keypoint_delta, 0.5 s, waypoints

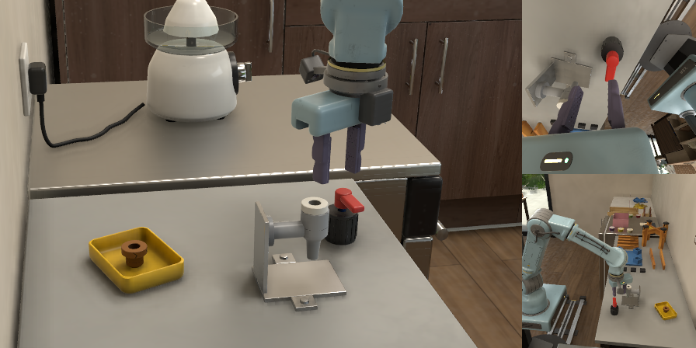R 111 388 910, 0 100 -1, 76 0 65, 40. Camera 495, 1 41 91, 100 -3 0

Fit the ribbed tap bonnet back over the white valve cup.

R512517536500500485500501512
